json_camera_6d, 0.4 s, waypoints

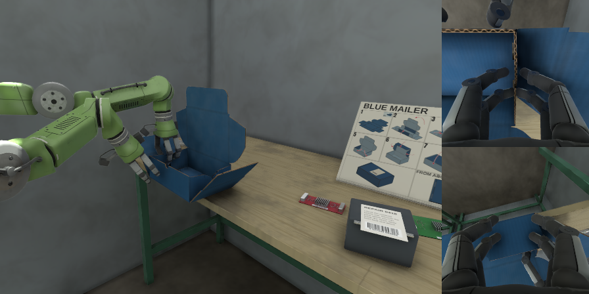R -240 79 856, 33 67 67, -57 -42 71, 54, tips 18 -36 146, 18 35 146, -18 33 147, -18 -35 147. L -191 44 963, 5 94 34, -64 -23 73, 17, tips 18 15 146, 18 -18 145, -18 -7 139, -18 7 139. Base. Camera 1165, 1 -96 -28
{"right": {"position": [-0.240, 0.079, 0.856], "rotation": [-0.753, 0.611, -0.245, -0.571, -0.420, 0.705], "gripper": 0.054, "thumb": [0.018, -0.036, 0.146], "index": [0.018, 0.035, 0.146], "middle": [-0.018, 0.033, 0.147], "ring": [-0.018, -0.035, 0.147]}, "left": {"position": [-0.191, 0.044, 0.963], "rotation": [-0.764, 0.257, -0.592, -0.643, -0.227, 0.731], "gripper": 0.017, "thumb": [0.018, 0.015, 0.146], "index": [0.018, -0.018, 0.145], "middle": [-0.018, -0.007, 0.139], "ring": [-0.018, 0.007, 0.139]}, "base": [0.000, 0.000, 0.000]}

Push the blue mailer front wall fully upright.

{"right": {"position": [-0.239, 0.078, 0.858], "rotation": [-0.756, 0.610, -0.238, -0.565, -0.424, 0.708], "gripper": 0.055, "thumb": [0.018, -0.036, 0.147], "index": [0.018, 0.035, 0.146], "middle": [-0.018, 0.040, 0.147], "ring": [-0.018, -0.035, 0.146]}, "left": {"position": [-0.193, 0.047, 0.963], "rotation": [-0.764, 0.250, -0.594, -0.643, -0.228, 0.731], "gripper": 0.000, "thumb": [0.018, -0.012, 0.137], "index": [0.018, 0.000, 0.140], "middle": [-0.018, 0.006, 0.132], "ring": [-0.018, -0.007, 0.132]}, "base": [0.000, 0.000, 0.000]}
